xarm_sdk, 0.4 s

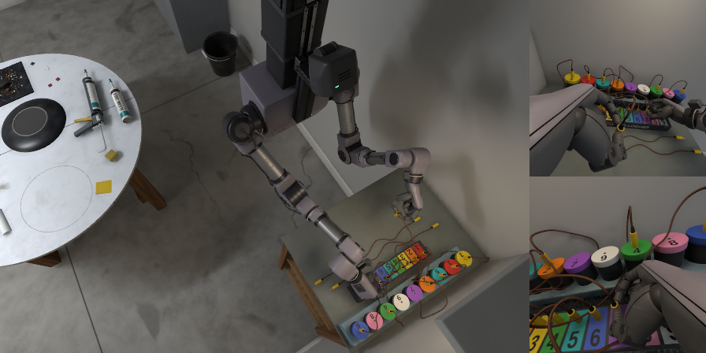R 736 -10 58, 13 73 -67, 96 -27 -11, 0, tips 15 35 109, 22 56 110, 5 45 63, -12 43 56, -28 40 50. L 562 146 206, 9 -71 -70, -96 -24 12, 0, tips 15 -35 108, 22 -56 110, 5 -45 63, -12 -43 56, -28 -41 51. Base. Camera 600 -434 1367, -33 19 -92, 51 86 -1
right.set_servo_cartesian([736.0, -9.9, 57.9, -170.3, -47.0, 67.0])
right.set_gripper_position(2)
right.move_thumb(14.7, 35.3, 108.7)
right.move_index(21.6, 55.7, 109.7)
right.move_middle(5.0, 45.4, 63.1)
right.move_ring(-11.8, 43.2, 55.9)
right.move_little(-27.7, 40.1, 50.4)
left.set_servo_cartesian([561.9, 146.2, 205.9, 170.3, -44.6, -69.1])
left.set_gripper_position(3)
left.move_thumb(15.1, -35.5, 108.4)
left.move_index(21.7, -56.4, 109.8)
left.move_middle(5.0, -45.4, 62.7)
left.move_ring(-11.8, -42.9, 55.6)
left.move_little(-27.9, -40.8, 51.0)
base.move(0.0, 0.0, 0.0)

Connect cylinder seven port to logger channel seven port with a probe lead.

right.set_servo_cartesian([731.7, -10.2, 44.6, -169.8, -46.7, 66.7])
right.set_gripper_position(1)
right.move_thumb(20.3, 62.4, 90.4)
right.move_index(19.7, 30.9, 89.7)
right.move_middle(5.0, 44.6, 62.9)
right.move_ring(-11.8, 43.1, 56.0)
right.move_little(-27.4, 39.7, 50.7)
left.set_servo_cartesian([560.9, 146.1, 205.3, 170.3, -44.6, -69.1])
left.set_gripper_position(0)
left.move_thumb(16.8, -42.1, 105.0)
left.move_index(20.7, -48.9, 105.6)
left.move_ring(-11.6, -42.6, 55.9)
left.move_little(-27.9, -40.7, 51.1)
base.move(0.1, 0.0, 0.0)
